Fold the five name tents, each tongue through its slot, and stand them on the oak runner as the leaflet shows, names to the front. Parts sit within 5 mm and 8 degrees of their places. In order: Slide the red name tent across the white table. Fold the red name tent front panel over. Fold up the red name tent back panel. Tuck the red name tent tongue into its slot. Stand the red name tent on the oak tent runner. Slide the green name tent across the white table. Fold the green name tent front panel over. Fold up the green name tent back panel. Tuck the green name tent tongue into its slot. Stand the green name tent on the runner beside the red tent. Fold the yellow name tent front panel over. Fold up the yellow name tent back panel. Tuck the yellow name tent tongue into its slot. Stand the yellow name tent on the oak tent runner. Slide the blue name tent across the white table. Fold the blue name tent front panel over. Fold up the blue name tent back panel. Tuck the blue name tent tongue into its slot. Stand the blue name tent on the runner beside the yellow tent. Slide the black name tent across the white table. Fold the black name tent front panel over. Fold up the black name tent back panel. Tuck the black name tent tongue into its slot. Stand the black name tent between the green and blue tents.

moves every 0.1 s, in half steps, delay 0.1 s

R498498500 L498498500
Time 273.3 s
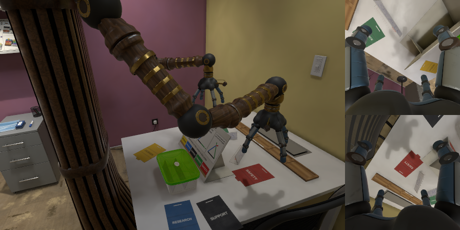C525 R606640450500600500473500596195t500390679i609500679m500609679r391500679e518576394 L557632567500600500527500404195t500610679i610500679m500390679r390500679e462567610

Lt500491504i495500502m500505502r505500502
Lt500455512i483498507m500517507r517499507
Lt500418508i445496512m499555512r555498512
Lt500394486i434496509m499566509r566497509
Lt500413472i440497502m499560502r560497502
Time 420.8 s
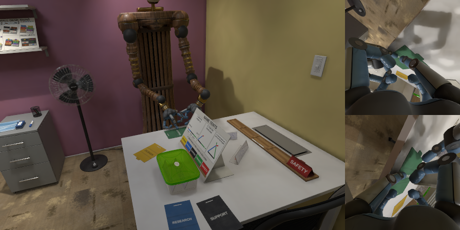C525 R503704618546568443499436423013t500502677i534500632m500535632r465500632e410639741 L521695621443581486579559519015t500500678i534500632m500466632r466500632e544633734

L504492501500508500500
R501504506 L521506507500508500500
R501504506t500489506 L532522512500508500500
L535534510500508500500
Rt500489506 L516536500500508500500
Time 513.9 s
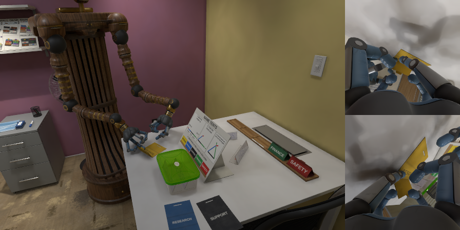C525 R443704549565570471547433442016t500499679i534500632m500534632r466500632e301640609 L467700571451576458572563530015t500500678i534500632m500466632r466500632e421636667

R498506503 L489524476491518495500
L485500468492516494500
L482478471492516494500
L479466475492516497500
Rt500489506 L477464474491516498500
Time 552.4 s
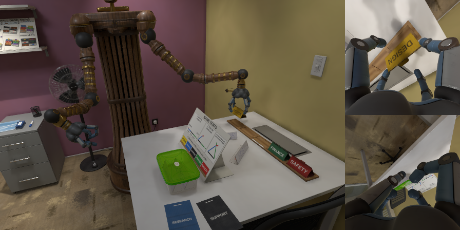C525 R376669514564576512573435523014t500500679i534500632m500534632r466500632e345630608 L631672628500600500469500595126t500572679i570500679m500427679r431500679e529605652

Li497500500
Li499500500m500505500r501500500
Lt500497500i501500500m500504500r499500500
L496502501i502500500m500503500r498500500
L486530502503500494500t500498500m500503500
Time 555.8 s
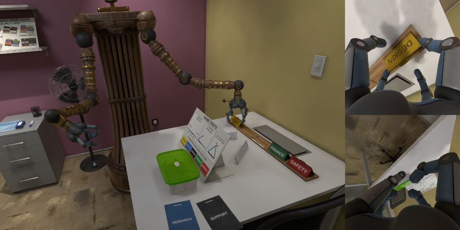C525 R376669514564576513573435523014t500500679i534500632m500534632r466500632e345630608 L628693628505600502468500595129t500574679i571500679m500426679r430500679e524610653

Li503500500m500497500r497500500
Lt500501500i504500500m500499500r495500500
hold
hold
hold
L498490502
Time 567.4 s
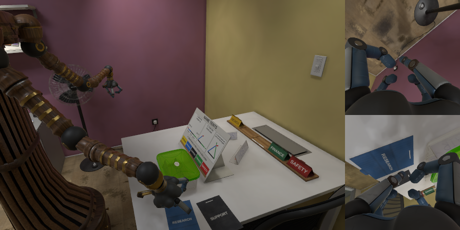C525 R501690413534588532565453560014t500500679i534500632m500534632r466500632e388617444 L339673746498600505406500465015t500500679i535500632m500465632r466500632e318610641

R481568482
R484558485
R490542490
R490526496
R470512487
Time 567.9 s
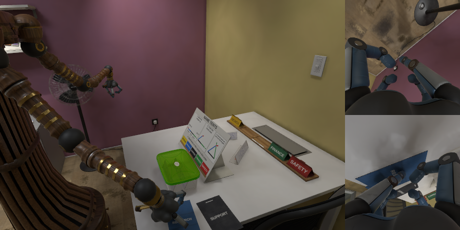C525 R498704410534588532565453560013t500502678i534500632m500534632r466500632e387618440 L340672746498600505406500465015t500500679i535500632m500465632r466500632e318610641

R442504474
R431502468t500499500
R431502466
R431502468t500498501
R430502472t500496502
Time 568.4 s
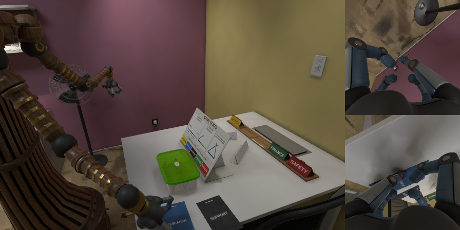C525 R481704402535588531565453560012t500503677i534500632m500534632r466500632e374626442 L339672746498600505406500465015t500500679i535500632m500465632r466500632e318610641

R429502486t500495502
R430502506t500496501
R442502532
R458502556t500499501
R470502568t500497502
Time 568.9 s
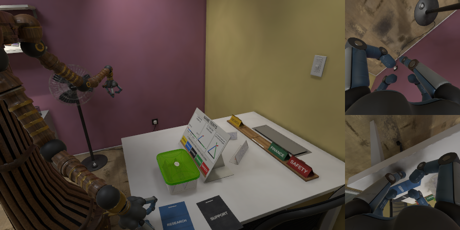C525 R465704407535588531565453560014t500501678i534500632m500534632r466500632e356634446 L339672746498600505406500465015t500500679i535500632m500465632r466500632e318610641

R473502570t500497502
R473502570t500498502
R473502570
R475502573t500496502
R475502573t500496502
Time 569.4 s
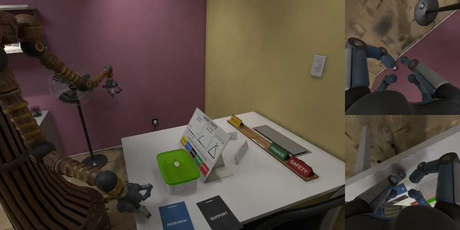C525 R458704427535589531565454560013t500502678i534500632m500534632r466500632e340639450 L340673746498600505406500465015t500500679i535500632m500465632r466500632e318610641

R475502573t500495502
R475502571
R475502573
R475502571t500495503
R473502572
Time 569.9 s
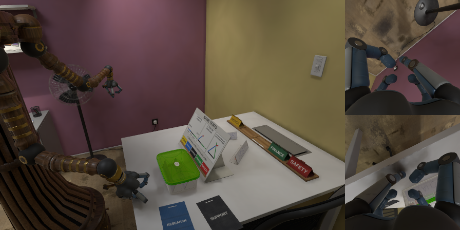C525 R452704447535588531565453560014t500500678i534500632m500534632r466500632e327640450 L340673746498600505406500465015t500500679i535500632m500465632r466500632e318610641

R473502572
R475502573
R475504571
R473504572
R473502572
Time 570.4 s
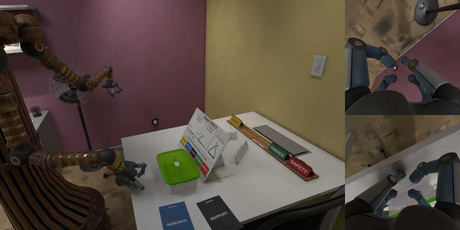C525 R446704467535588531565453560014t500501678i534500632m500534632r466500632e317640449 L340673746498600505406500465015t500500679i535500632m500465632r466500632e318610641

R474502570t500494503
R475502573
R475504573e488498490
R473504572
R475502573
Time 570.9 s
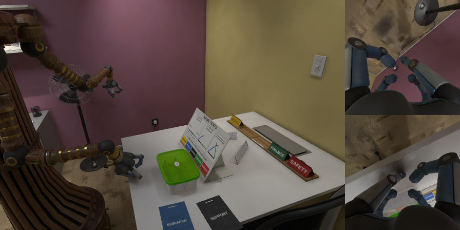C525 R440704486535588531565453560014t500501678i534500632m500534632r466500632e313640447 L339673746498600505406500465015t500500679i535500632m500465632r466500632e318610641

R477502573
R477504573
R479504573t500494503
R481502574
R483502574
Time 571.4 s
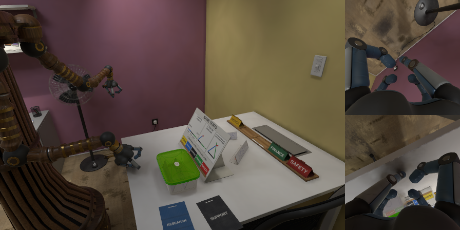C525 R435704507535588531565453560014t500500678i534500632m500534632r466500632e313640448 L339673746498600505406500465015t500500679i535500632m500465632r466500632e318610641

R483502574
R483502576
R485504575
R485504573t500494503
R483502574
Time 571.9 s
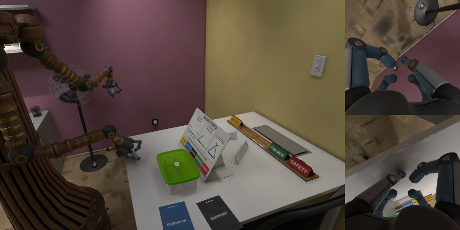C525 R432704527535588532565453560014t500500678i534500632m500534632r466500632e318640451 L340673746498600505406500465015t500500679i535500632m500465632r466500632e318610641

R483502574
R483502574
R485502575t500493504
R485502575
R484502570
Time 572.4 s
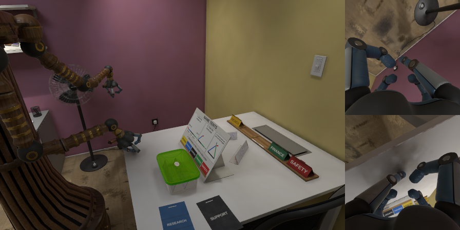C525 R428704548535588532565453560014t500500679i534500632m500534632r466500632e325640457 L339672746498600505406500465015t500500679i535500632m500465632r466500632e318610641

R489504543t500492504
R495504515t500494503
R501496504t500495502
R507488507t500493503
R508484510t500495502
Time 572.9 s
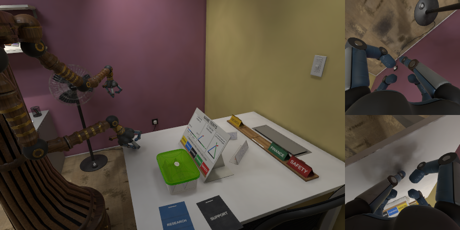C525 R428703554535588532565453560018t500496681i534500632m500534632r466500632e328640460 L340672746498600505406500465015t500500679i535500632m500465632r466500632e318610641

R509478508t500499500
R500462500t500504498
R493444493t500505498
R488438488t500504498
R490444488
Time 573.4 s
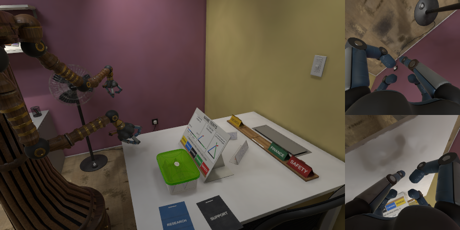C525 R428691554535588532565453560015t500499679i534500632m500534632r466500632e328640460 L339672746498600505406500465015t500500679i535500632m500465632r466500632e318610641

R493466493
hold
R500498498
R500498498
hold
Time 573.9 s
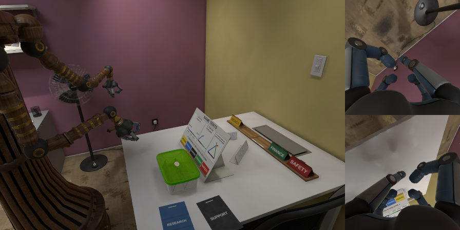C525 R427687553534588532565453560015t500500679i534500632m500534632r466500632e328640460 L340673746498600505406500465015t500500679i535500632m500465632r466500632e318610641

hold
R494460477500500502500
R487428449498498502500
R478444419498498502500
R470478393497498504500
R468496381497498504500
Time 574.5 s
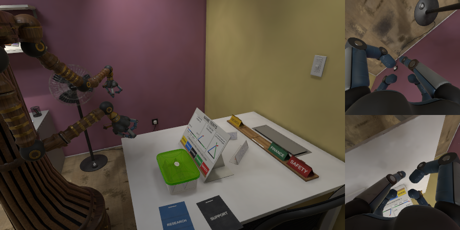C525 R423676540533589531565455561015t500500679i534500632m500534632r466500632e319640453 L340673746498600505406500465015t500500679i535500632m500465632r466500632e318610641

R468500381497500504500
R470502381497500504500
R470502381495498503500
R470500381
R476500380497500504500
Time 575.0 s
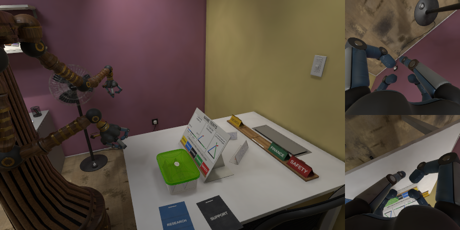C525 R415676511530590530565457563015t500500679i534500632m500534632r466500632e304638443 L339673746498600505406500465015t500500679i535500632m500465632r466500632e318610641

R491502379497498504500
R507502379495498503500e484496485
R525502382495500503500
R544500390495500503500
R562500399495498503500
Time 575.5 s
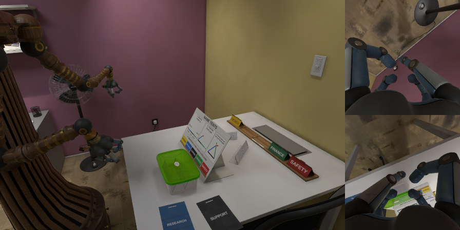C525 R416676475528592528565461565015t500500679i534500632m500534632r466500632e298637439 L339672746498600505406500465015t500500679i535500632m500465632r466500632e318610641

R577498408495498503500
R588498416
R593500423495500503500
R596500427
R598498430496500501500
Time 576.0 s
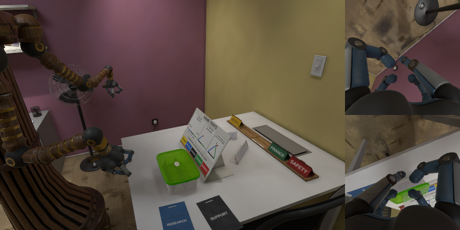C525 R438677451524593526565464567015t500500679i534500632m500534632r466500632e326640449 L340673746498600505406500465015t500500679i535500632m500465632r466500632e318610641

R596498427496500501500
R596498427496500501500
R596498427493500503500
R598498428
R598498428494500501500
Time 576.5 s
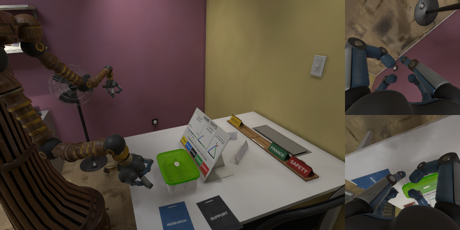C525 R465677431521594525565467569015t500500679i534500632m500534632r466500632e361633455 L340673746498600505406500465015t500500679i535500632m500465632r466500632e318610641

R598498426494500501500
R598500426494500501500
R591508431494500501500
R572538446494500501500
R549564462494500499500
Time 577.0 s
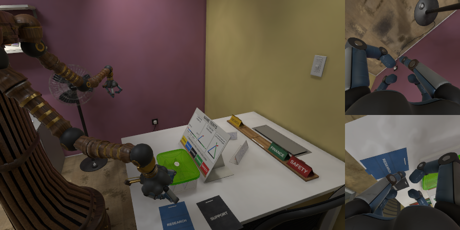C525 R491679412518595523565470570015t500500679i534500632m500534632r466500632e389617446 L340673746498600505406500465015t500500679i535500632m500465632r466500632e318610641

R524548480
R505516493
hold
hold
R498500500498500500500
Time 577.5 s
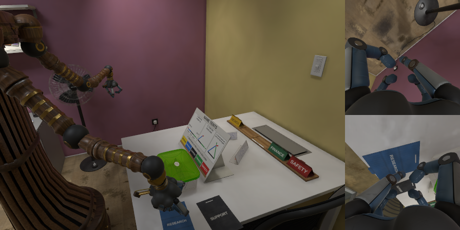C525 R495687408519596522564471571015t500500679i534500632m500534632r466500632e391615444 L339672746498600505406500465015t500500679i535500632m500465632r466500632e318610641

hold
R500516498
R502546498
R502564500498502500500
R500564500
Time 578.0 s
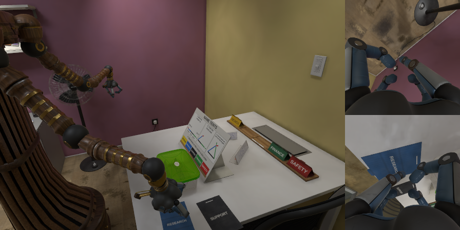C525 R496694408518596521565472571015t500500679i534500632m500534632r466500632e392614442 L340673746498600505406500465015t500500679i535500632m500465632r466500632e318610641

R500550500498500500500
R498532498
R498518498
hold
R490504498t500497502
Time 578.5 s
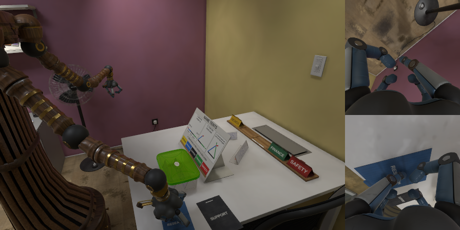C525 R496704408518596520565473571012t500503677i534500632m500534632r466500632e393613441 L339672746498600505406500465015t500500679i535500632m500465632r466500632e318610641

R479504492t500496502
R462504485t500495503
R443502476t500493504e463530512
R430504472
R426506469t500493504
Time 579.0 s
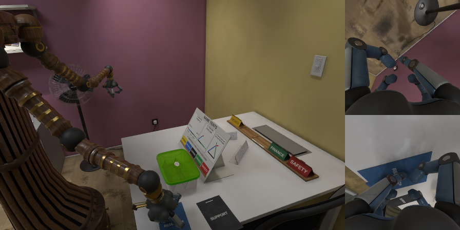C525 R487704404519596519565473571012t500503677i534500632m500534632r466500632e383621443 L339673746498600505406500465015t500500679i535500632m500465632r466500632e318610641

R425506477t500493504
R424506491t500492504
R431506514
R444506541
R462506544t500491504
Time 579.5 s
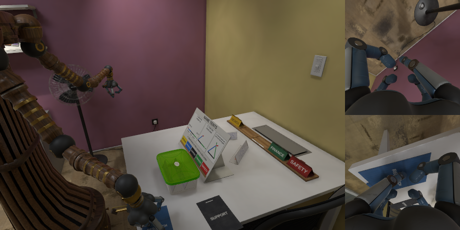C525 R468704404519596519565473571013t500502678i534500632m500534632r466500632e366631447 L339672746498600505406500465015t500500679i535500632m500465632r466500632e318610641

R480508523t500492504
Rt500492504
hold
hold
R487508530
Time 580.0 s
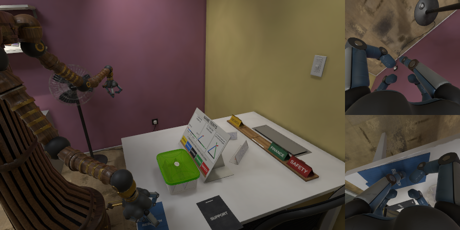C525 R465703408519596519565473571014t500501678i534500632m500534632r466500632e363632448 L340673746498600505406500465015t500500679i535500632m500465632r466500632e318610641

R477508561
R471508574t500491505
R471510574
R471510574
R473512574
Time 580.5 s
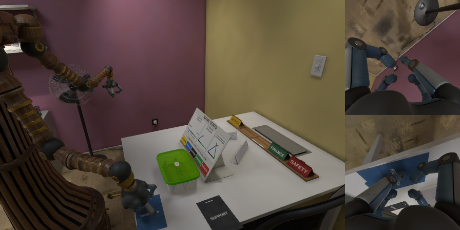C525 R460703425519596518565473571014t500500679i534500632m500534632r466500632e350637452 L339673746498600505406500465015t500500679i535500632m500465632r466500632e318610641

R473512574
R471512572
R471512574
R471512574
R471512574
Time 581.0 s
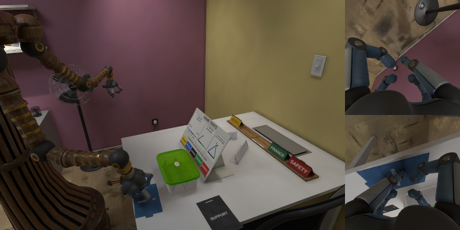C525 R454703444519596518565473571013t500501678i534500632m500534632r466500632e338639453 L339673746498600505406500465015t500500679i535500632m500465632r466500632e318610641

R471512572t500490505
R471512574t500489505
R471512574
R471512574t500488505
R471512574
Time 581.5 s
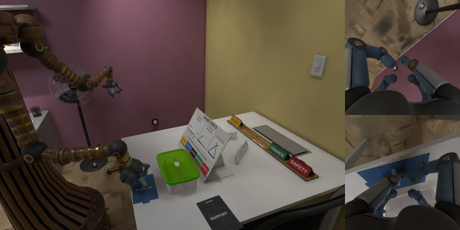C525 R448703464519596519565473571014t500501678i534500632m500534632r466500632e330640453 L339673746498600505406500465015t500500679i535500632m500465632r466500632e318610641

R471512574t500488506
R471512574t500490505
R469512574
R471512572
R473510574t500491505
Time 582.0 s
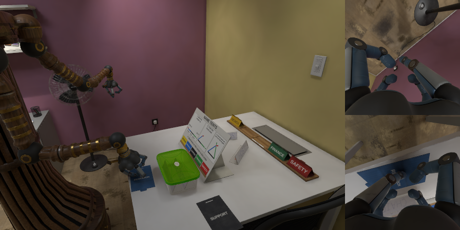C525 R441704484519596519565473571013t500502677i534500632m500534632r466500632e325640452 L339673746498600505406500465015t500500679i535500632m500465632r466500632e318610641

R475510575
R477512575
R479512573t500490506
R483510576
R485510576t500486507
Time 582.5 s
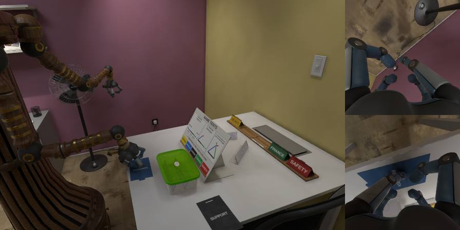C525 R437704504519596519565473571011t500503677i534500632m500534632r466500632e326640455 L339672746498600505406500465015t500500679i535500632m500465632r466500632e318610641

R487512577
R487514577t500486507
R486512579t500485507
R485514576
R485514577t500485507
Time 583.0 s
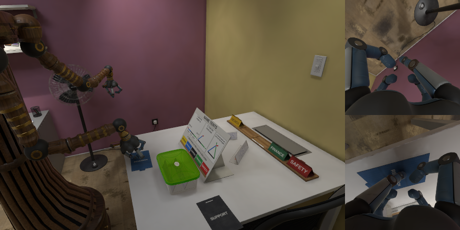C525 R435704525519596519565473571013t500502678i534500632m500534632r466500632e332640460 L339672746498600505406500465015t500500679i535500632m500465632r466500632e318610641

R487514577
R487514577
R485516577t500485507
R485516577t500485507
R486516571
